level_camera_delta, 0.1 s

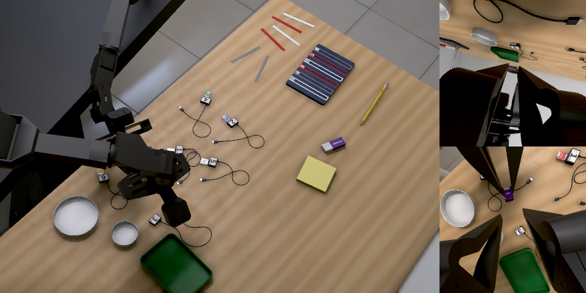R -76 1178 656, -22 93 30, 84 3 53, 31. L -104 1205 697, 43 48 -76, 86 3 51, 14. Camera 1279, 6 84 54, 100 -7 0

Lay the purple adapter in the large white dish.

R495501506505504506500 L500500500500500500490
